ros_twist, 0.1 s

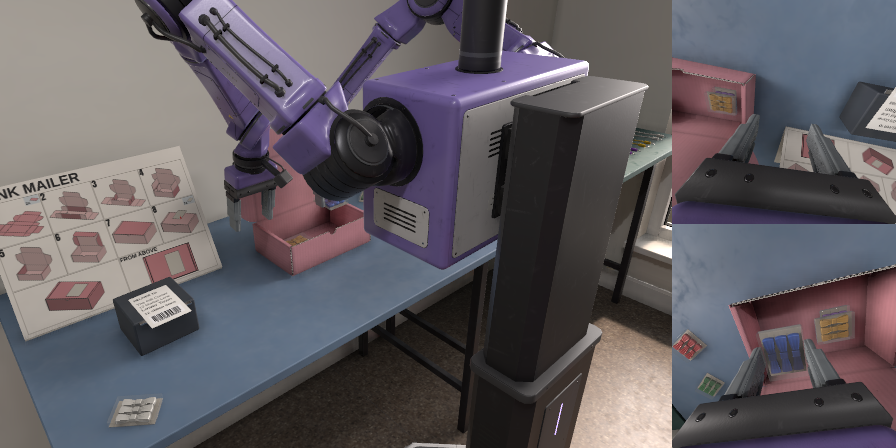R 495 -68 119, 0 -3 -100, 4 100 -3, 55. L 441 189 172, 18 0 -98, 0 100 0, 67. Base. Camera -419 670 650, 69 -56 -46, -65 -76 -3

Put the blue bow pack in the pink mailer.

right_twist: {linear: {x: 0.005, y: -0.003, z: -0.215}, angular: {x: 0.03, y: -0.02, z: 0.04}}
right_gripper: {position: 0.050}
left_twist: {linear: {x: 0.000, y: 0.000, z: 0.000}, angular: {x: 0.00, y: 0.00, z: 0.00}}
left_gripper: {position: 0.067}
cmd_vel: {linear: {x: 0.000, y: 0.000}, angular: {z: 0.00}}
